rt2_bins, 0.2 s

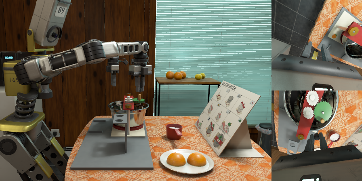R 533 -45 999, -1 0 -100, 81 59 -1, 17. L 383 262 974, 0 0 -100, 25 -97 0, 32. Base. Camera 473 -1291 1227, 3 98 -19, 100 -3 1

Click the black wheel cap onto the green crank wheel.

0 126 162 122 128 128 114 255 128 128 128 128 128 128 180 128 128 128
